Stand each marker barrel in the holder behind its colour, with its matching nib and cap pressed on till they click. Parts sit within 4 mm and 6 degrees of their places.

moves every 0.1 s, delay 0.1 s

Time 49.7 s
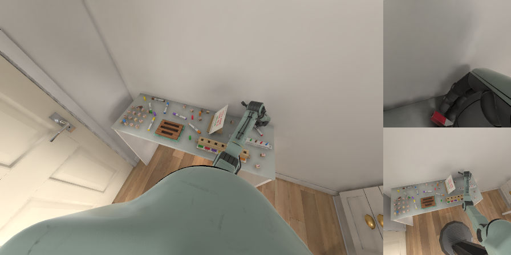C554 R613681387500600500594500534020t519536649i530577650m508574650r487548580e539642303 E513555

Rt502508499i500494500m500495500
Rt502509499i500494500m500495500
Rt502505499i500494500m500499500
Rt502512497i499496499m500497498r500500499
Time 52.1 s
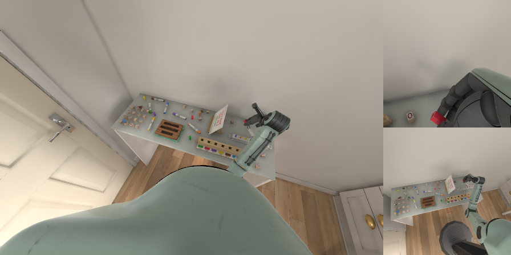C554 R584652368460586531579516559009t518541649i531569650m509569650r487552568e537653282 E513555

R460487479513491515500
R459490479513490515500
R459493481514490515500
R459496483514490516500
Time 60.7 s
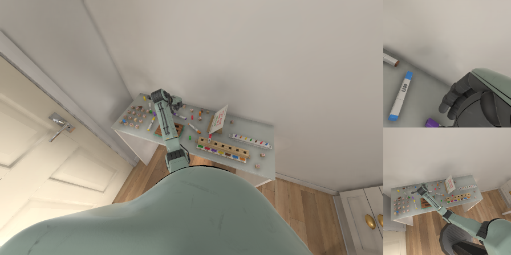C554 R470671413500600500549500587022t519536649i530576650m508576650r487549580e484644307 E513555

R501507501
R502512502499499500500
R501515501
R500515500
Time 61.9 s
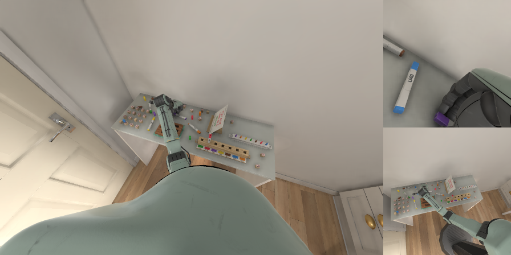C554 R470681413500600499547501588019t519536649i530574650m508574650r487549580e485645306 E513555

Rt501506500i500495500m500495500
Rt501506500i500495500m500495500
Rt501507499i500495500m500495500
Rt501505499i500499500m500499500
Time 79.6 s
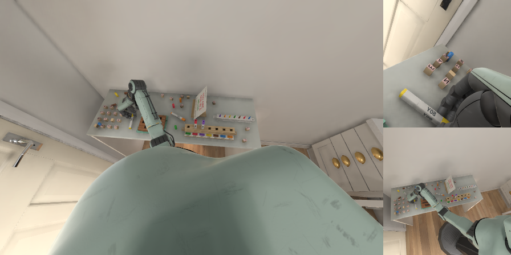C561 R400679374500600500400500495011t520539650i531569651m508569651r487548579e466642305 E467562

Rt502526490i498490496m500490494r500500496
Rt503528489i498489495m499488494
R500502500t503527490i498488495r500500497
Rr500500497
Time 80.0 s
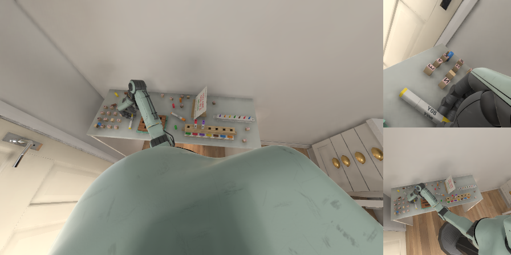C561 R400679374500600499400500495009t520542649i531570649m508569650r487548576e466642305 E467562

Rr500500497
Rr500501497
Rt502526490r500501497
R500500500t502525491i498488496r500501497
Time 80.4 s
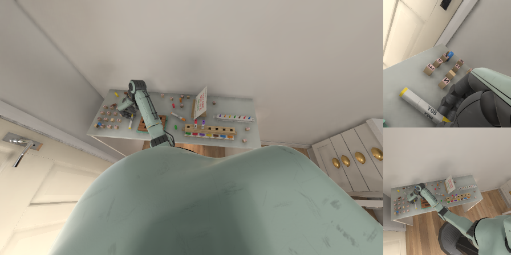C561 R400679374500600500400500495009t520542649i531570649m508569650r487549572e466642305 E467562

R500490499502502499500t502523492i498489497m500489495r500501497
R500477498504504497500t502522492
R501469493508508492500i498490496m499490495r500501498
R504468489512513487500t502521493r500502499
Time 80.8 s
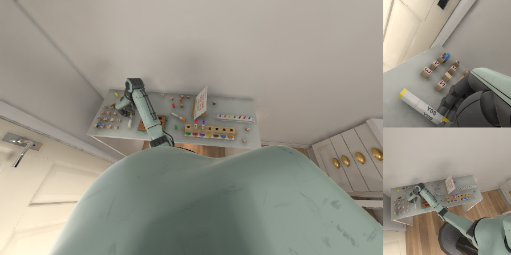C561 R401673373504600504400504500009t520541649i531569650m509569650r487550568e466642304 E467562

R507471485514515485500
R510474483514516484500m500490496
R515477482514516484500
R518480481514516484500t502520493i498491497
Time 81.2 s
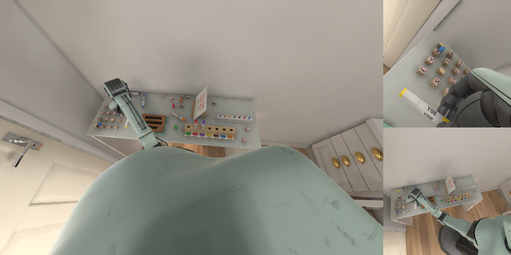C561 R406660367528594520406523525009t520541649i531569650m508569650r487552567e461646296 E467562

R521483481515516484500
R524485481515516484500
R526486482514516484500
R528487483513516485500
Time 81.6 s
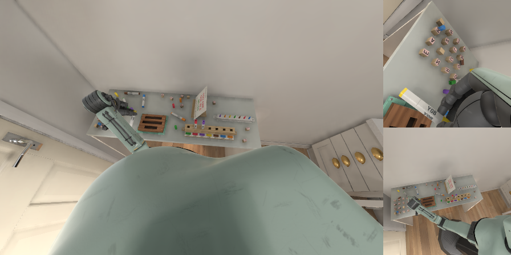C561 R416652360554579530422533553009t520541649i531570650m509569650r487552567e458649286 E467562

R531488483513515485500
R533490483514515484500
R535491484514515484500
R536492485513515485500
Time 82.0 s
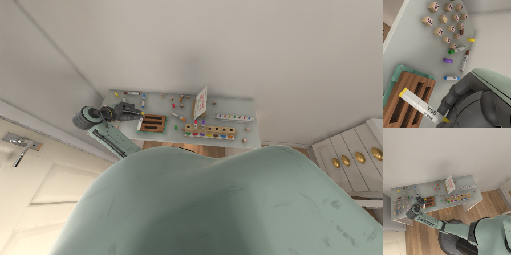C561 R431647352575559529444535575009t520541649i531570650m509569650r487552567e458653277 E467562

R538493486512515485500
R540494487512515485500
R542494488513514485500
R544495488512513486500
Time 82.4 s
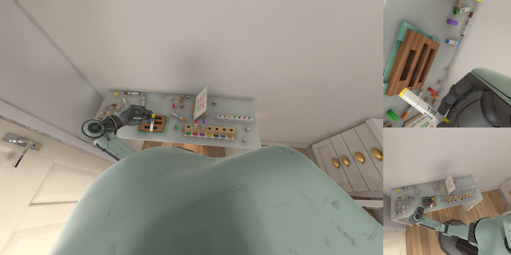C561 R449642346591537520469528591009t520541649i531570650m509569650r487552567e464657269 E467562

R545496489512513487500
R547496490512513487500
R549497491511513487500
R550498492510512487500
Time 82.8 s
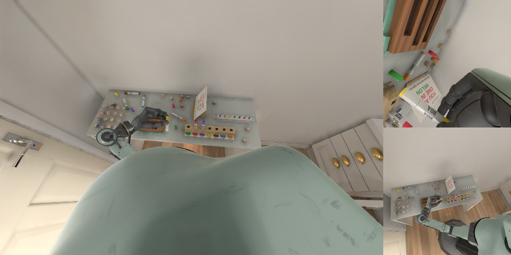C561 R469639340598517506491514599009t520541649i531570650m509569650r487552567e475660263 E467562

R552498494509511488500
R554499495508510490500
R556500497505506494500
R558500499502502497500
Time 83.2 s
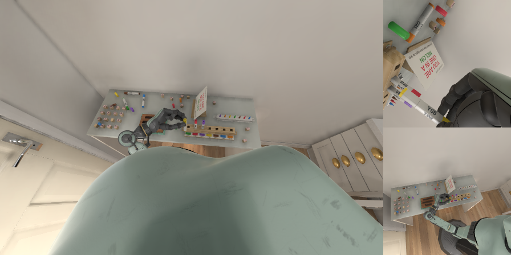C561 R492638337600503492508501600009t520541649i531570650m509569650r487552567e487662255 E467562

R558502502
R557505507
R550511516
R541518522t503520494m499490495
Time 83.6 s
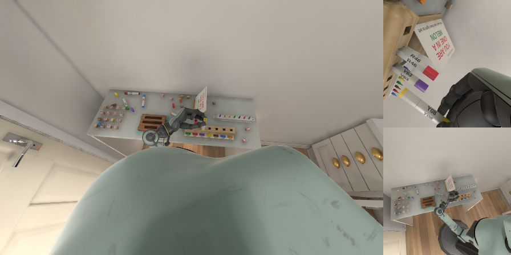C561 R517639339599502490510500600009t520541649i531570650m509569650r487552567e496663245 E467562

R524523519
R508524512
R500516506
hold
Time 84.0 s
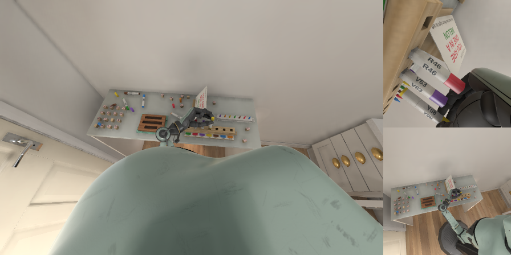C561 R526648346600501490510500600009t520541649i531570650m509569650r487552567e496663243 E467562

hold
R501500500
hold
R500502500498500501500
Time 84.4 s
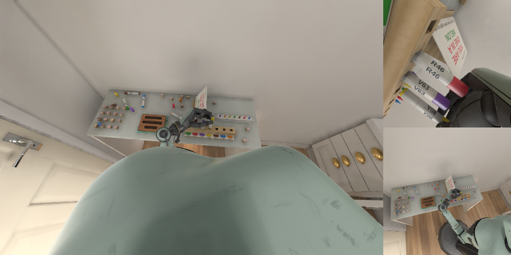C561 R526649346600501491509500600009t520541649i531570650m509569650r487552567e496663243 E467562

R500504500496499501500
R501503500497499501500
R501503500
R500502500
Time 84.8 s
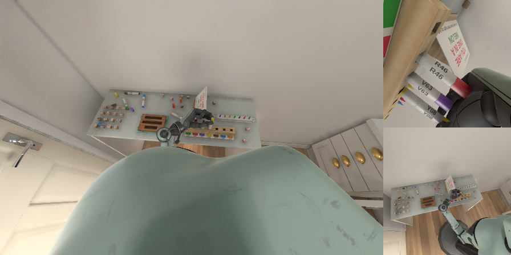C561 R526650346600502492508504600009t520541649i531570650m509569650r487552567e496663243 E467562

R500503500
R500503500
R500504500
R500504500
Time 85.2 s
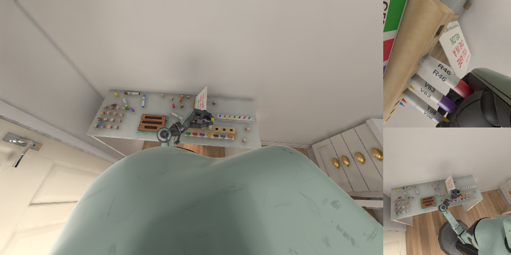C561 R526651346600502492508504600009t520541649i531570650m509569650r487552567e496663242 E467562

R500505500
R500506500
R500506500
R500505500
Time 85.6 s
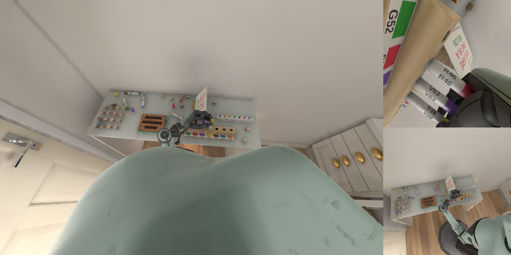C561 R526654346600502492508504600009t520541649i531570650m509569650r487552567e496663242 E467562

R500505500
R500506500
R500506500
R500506500
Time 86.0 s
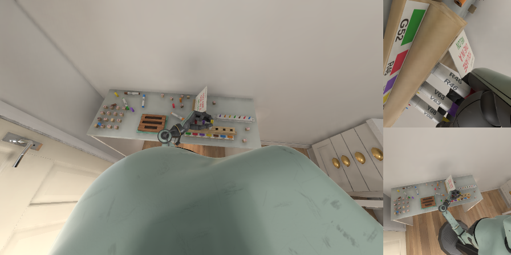C561 R526656346600502492508504600009t520541649i531570650m509569650r487552567e496663241 E467562

R500505500
R500504500
hold
hold
